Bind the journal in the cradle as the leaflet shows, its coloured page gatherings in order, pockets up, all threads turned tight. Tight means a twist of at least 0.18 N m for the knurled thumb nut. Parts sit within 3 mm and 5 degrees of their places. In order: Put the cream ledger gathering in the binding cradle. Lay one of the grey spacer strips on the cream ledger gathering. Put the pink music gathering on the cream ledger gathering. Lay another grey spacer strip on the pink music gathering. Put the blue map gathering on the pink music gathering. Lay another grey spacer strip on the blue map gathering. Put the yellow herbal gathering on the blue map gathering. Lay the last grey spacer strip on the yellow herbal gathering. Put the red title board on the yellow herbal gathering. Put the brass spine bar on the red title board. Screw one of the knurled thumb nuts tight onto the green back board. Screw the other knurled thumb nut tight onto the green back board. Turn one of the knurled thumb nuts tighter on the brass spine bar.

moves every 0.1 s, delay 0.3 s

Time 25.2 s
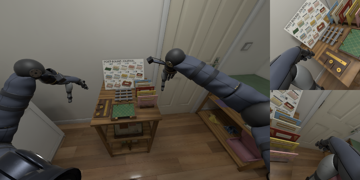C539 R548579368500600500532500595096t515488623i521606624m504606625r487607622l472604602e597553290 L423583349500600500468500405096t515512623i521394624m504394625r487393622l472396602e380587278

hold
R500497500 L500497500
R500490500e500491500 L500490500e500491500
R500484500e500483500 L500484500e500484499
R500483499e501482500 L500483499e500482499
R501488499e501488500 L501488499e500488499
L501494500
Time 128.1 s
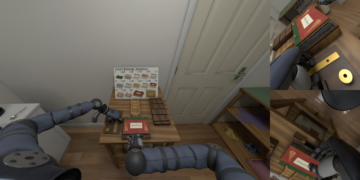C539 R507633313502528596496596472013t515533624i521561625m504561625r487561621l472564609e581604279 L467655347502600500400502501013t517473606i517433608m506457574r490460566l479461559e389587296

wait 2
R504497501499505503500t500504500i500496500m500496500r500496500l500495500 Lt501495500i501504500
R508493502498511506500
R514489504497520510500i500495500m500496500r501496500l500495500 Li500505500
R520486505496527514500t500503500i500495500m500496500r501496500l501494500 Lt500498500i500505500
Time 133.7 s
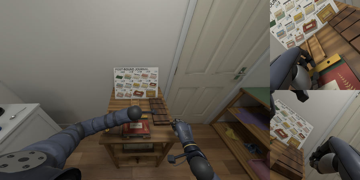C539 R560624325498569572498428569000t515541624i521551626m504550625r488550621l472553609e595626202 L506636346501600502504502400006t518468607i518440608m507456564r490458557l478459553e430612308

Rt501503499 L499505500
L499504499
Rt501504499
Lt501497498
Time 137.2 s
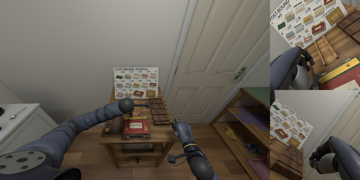C539 R560624325498569572498428569000t515541624i521551626m504550625r488550621l472553609e595626202 L497625349501600502504502400015t517474606i517432608m506457574r490459566l479461559e423607310

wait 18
Li500499500
Lt501503505i499495507m499500505
Lt501513515i500483516m499497523
Lt502525517i504471516m499468545
Lt499531511i506470508m500442543
Lt499525503i505483502m501448527
Lt497514499i504495500m502465506
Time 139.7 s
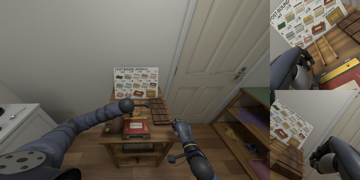C539 R560624325498569572498428569000t515541624i521551626m504550625r488550621l472553609e595626202 L497625349501600502504502400022t518478613i516425616m506457582r490459566l479461559e423607310

Li502498500m501486500
Li501498499
hold
R496499500 L497501501500497500500t499487502i500510501m500509500
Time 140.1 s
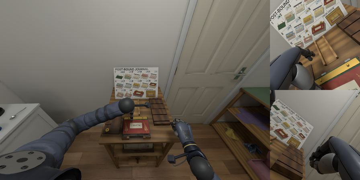C539 R560624325498569572498428569000t515541624i521551626m504550625r488550621l472553609e595626202 L497625349501600502504502400096t517510624i522396625m506400626r490459566l479461559e423607310

R488499499 L493502503500492500500t499483501i500516501m500512500
R475499499 L486504506499485500500i500514501m500511500
R461499499 L478506510499477500500t500490500i500511500m500511500e501501500
R452498499e461516509 L474507512498472500500t500487500i500512500m500512500e491477516
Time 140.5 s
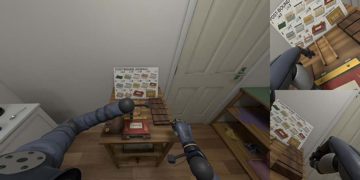C539 R559624325498569572498428569000t515541624i521551626m504550625r488550621l472553609e595627202 L496625349501600502506502400096t515509624i523397625m506396626r490459566l479461559e423607310

R450497498e458514508 L472507512498470500500t500485500i500511500m500512500e482450530
R450498498e454511506 L470507513499469501500t500487500i500511500m500512500e483442530
R448499498e451508504 L469507513500467501500t500497500i500505500m500512500e489450523
R446498498e450505503 L469507514500465500500t500498500i500505500m500505500e495461516
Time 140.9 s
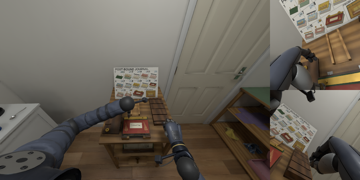C539 R544623324498569572498428569000t515541624i521551626m504550625r488550621l472553609e582632205 L488627352500600500537500407062t515491625i523416626m506412626r490459566l479461559e422604313

R447498498e451501502 L469507514500465500500t500502500i500501500m500502500e497471510
R451500498e457499501 L470507514500466500500t500496499i500504499m500501499r500500499l500500499e499479507
R461505498e474499504 L470508513500467500500t500499500i500502500m500502500r500501500l500501500e499485504
R474510499e493500506 L474510511500470500500t500498500m500502500e499489503
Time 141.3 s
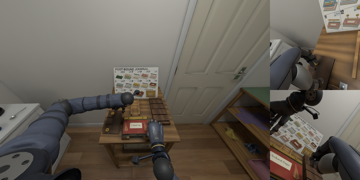C539 R521622323498569572498428569000t515541624i521551626m504550625r488550621l472553609e560636207 L474631358499600500577500436040t515481625i523425626m506426626r490459566l479461559e417582323

R488516500e502500502 L481512509500477500500r500500501l500500501e501492503
R497519500e503500497 L489515506499486500500m500501500e502497502
R500520499e503500495 L495518502500494500500e503503501
R500518499 L498517500
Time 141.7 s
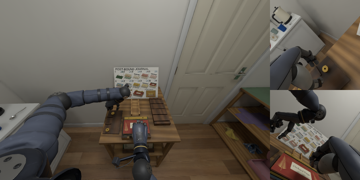C539 R504624323498569572498428569000t515541624i521551626m504550625r488550621l472553609e549636208 L462635364500600500598500481037t515479624i523428625m506427625r490460566l479461559e416575325

R500515499 L500513500500500500500
R500511500 L501508500
R500509500
R501508500t501503499
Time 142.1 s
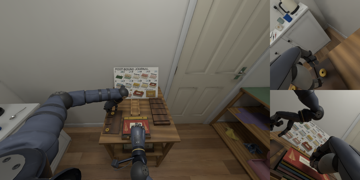C539 R502633323498569572498428569000t515541624i521551626m504550625r488550621l472553609e549636206 L458642366500600500600500495036t515479624i523428626m506428625r490460566l478461560e417575326

R501508500t501504498i500495498m500499499
R500507501
Rt500501499
Ri499494498
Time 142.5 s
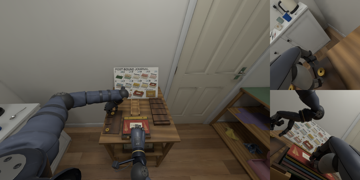C539 R502636323498569573498427569000t515544623i521553626m504550626r488550621l472553609e549635206 L458644366500600500600500495036t515479624i523428626m506428625r490460566l478461560e418576326

hold
hold
hold
R501504502t500499500i499495498
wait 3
Ri500495499 L500500501
hold
Rt500499500
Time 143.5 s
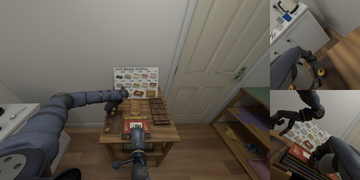C539 R502637323498569573498427569000t515546621i522553626m503550625r488550621l472553609e549635205 L458644366500600500600500495036t515479624i523428626m506428625r490460566l478461560e418576326

L500501501
Ri499496498
hold
L500502501
Rt500498500 L500504501
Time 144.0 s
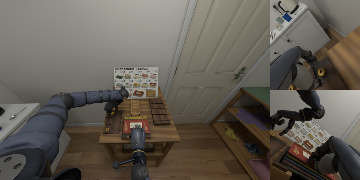C539 R502637323498569572498428569000t515546621i523553627m503550625r488550621l472553609e549635205 L458644366500600500600500495036t515479624i523428626m506428625r490460566l478461560e418576326

L499507501
Ri500496499 L499510501
L499511500
Ri499496499 L500510500
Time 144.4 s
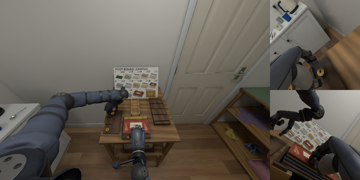C539 R502637323498569572498428569000t515547620i522553626m503550625r488550621l472553609e549635205 L458645366500600500600500495036t515479624i523428626m506428625r490460566l478461560e418577326

Rt500499501 L500508501
Ri498495498 L500506501
Rt500500502
hold
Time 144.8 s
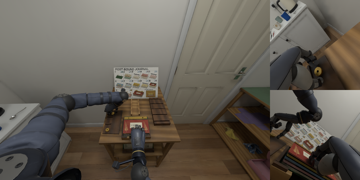C539 R503637323498569572498428569000t515546620i523553626m504550625r488550621l472553609e549635205 L458649366500600500600500495036t515479624i523428626m506428625r490460566l478461560e419579325

Ri499494498
Rt501500501
Rm501498499 Lt500498500i500503500m500503500
Rt501500501i499492498 Lt500495500i500505500m500505500
Li500506500m500505500
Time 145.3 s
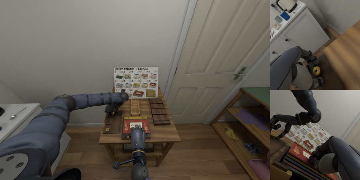C539 R502637323498569572498428569000t514548621i522554626m503551625r488550621l472553609e549635205 L458650366500600500600500495036t515479624i523428626m506428625r490460566l478461560e419579325

Rt501497501i499494498m500498499 Lt500495500i500506500m500505500
Rt501499500i499493498m500497499 Lt500496500i500506500m500505500
Lt500496500i500506500m500505500
Rt500498500 Lt500496500i500506500m500505500
Rt500497501i499494498m500498499 Lt500497499i500502499m500502499
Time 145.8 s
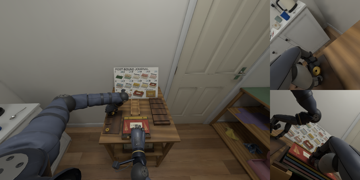C539 R503637323498569572498427569000t515548622i522554627m504551626r488550621l472553609e549635205 L458650366500600500600500495025t515474624i523434626m506433625r490460566l478461560e419579325

Rt501499500i498492497m500497498r500496500l500497500 Lt501489497i499505498m500504498r500500498l501500498
Ri498494498m500498499r500501500l500500499 Lt502481494i499507497m500507496r500500497
Rt501500501r500501500l500501500 Lt502479493i498509497m500509496l501500497
Ri499494498l500502500 L500499500i498510497m499510496r500500497
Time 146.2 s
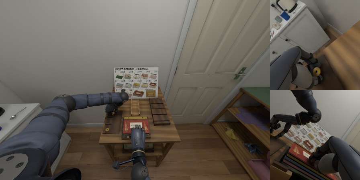C539 R503637323498569573498427569000t514548621i522553627m504551626r488550621l472553609e549635205 L458650366500600500600500495020t515473625i524439626m506437626r490460566l478461560e419579325

L500496500r500500497l501500497
L501487500i499511496r500500497
L503478500t502481494r500500497l500500498
Rt501498501i499495498 L510470497500502500500r500500497l500500498e500487504
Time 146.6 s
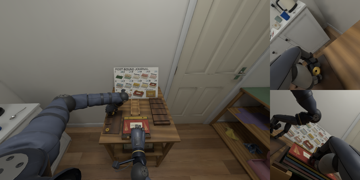C539 R502637323498569573498427569000t514547621i521553626m504551626r488551621l472553609e549635205 L458650366500600500600500494018t515470624i523439626m506437625r490460563l479461557e419579325

Rt501496501i500496499m500499499 L519464494500503500500e506477509
L531465490500504500500r500499497l500499498e516470514
Ri500497499 L540469487500505500500e526469516
L544477486499506500500e534470516
